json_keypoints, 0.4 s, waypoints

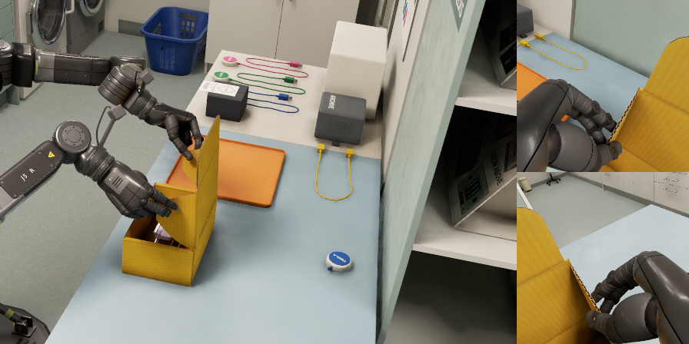R 610 -158 1054, 54 52 -67, 70 -72 1, 5, tips 19 38 125, 24 62 128, 6 55 125, -10 43 56, -22 42 51. L 605 57 1054, 56 -49 -67, -66 -75 -1, 5, tips 20 -35 125, 25 -59 128, 6 -50 123, -10 -43 56, -22 -42 51. Base. Camera 926 -1276 1853, -11 85 -52, 97 19 12
{"right": {"points": [545.9, -219.9, 1133.8, 601.6, -148.8, 1053.8, 619.3, -167.0, 1054.0], "thumb": [18.9, 38.1, 124.9], "index": [23.7, 62.2, 127.9], "middle": [6.4, 54.8, 124.9], "ring": [-10.1, 42.6, 55.9], "little": [-21.9, 41.9, 51.0]}, "left": {"points": [537.7, 115.5, 1133.6, 597.0, 47.4, 1053.6, 613.6, 66.2, 1053.8], "thumb": [19.9, -34.6, 124.9], "index": [25.4, -59.5, 127.9], "middle": [6.0, -49.9, 123.0], "ring": [-10.4, -42.6, 55.9], "little": [-21.8, -41.9, 50.9]}, "base": [0.0, 0.0, 0.000]}

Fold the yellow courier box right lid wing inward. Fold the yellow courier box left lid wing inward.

{"right": {"points": [513.7, -214.8, 1088.3, 567.2, -142.9, 1007.8, 582.1, -157.1, 1007.7], "thumb": [12.9, 49.8, 120.8], "index": [22.5, 46.3, 123.0], "middle": [6.4, 52.7, 124.8], "ring": [-10.1, 42.3, 56.0], "little": [-21.3, 41.5, 51.2]}, "left": {"points": [504.3, 108.2, 1088.7, 562.0, 39.7, 1008.3, 575.9, 54.4, 1008.3], "thumb": [14.7, -46.1, 121.2], "index": [22.2, -43.9, 122.9], "middle": [6.0, -49.3, 122.7], "ring": [-10.5, -42.8, 55.7], "little": [-21.4, -41.9, 50.8]}, "base": [0.1, 0.0, 0.000]}
